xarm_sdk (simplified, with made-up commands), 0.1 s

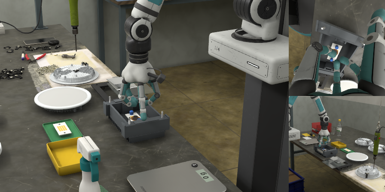R 455 -53 92, 0 0 -100, 79 -61 0, 16, tips 0 -16 132, 110 -36 132, 9 13 133, -10 13 133, -113 -37 129. Camera 1080 1187 716, -42 -82 -39, -89 46 0
arm.set_servo_cartesian([455.2, -53.0, 91.9, -179.8, -0.1, 52.2])
arm.set_gripper_position(85)
arm.move_thumb(0.0, -15.8, 132.3)
arm.move_index(110.3, -35.6, 131.6)
arm.move_middle(9.3, 12.9, 132.7)
arm.move_ring(-9.6, 12.9, 132.7)
arm.move_little(-113.2, -36.9, 128.8)

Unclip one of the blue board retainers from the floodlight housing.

arm.set_servo_cartesian([455.5, -53.3, 77.6, -180.4, 0.0, 52.2])
arm.set_gripper_position(86)
arm.move_thumb(0.0, -15.7, 132.4)
arm.move_index(113.1, -36.6, 128.5)
arm.move_middle(9.8, 12.4, 133.1)
arm.move_ring(-9.6, 12.8, 132.8)
arm.move_little(-113.7, -37.3, 128.4)
